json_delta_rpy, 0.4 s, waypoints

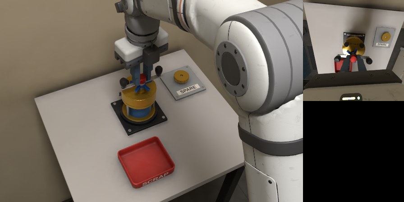R 614 -30 153, 0 0 -100, 18 -98 0, 21. Camera 92 220 763, 56 -30 -77, -44 -90 3

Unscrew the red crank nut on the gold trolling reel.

{"arm": {"position": {"x": 0.7, "y": -0.1, "z": 0.8}, "rotation": {"roll": 0.0, "pitch": 0.0, "yaw": 53.3}, "grip": 0.00}}
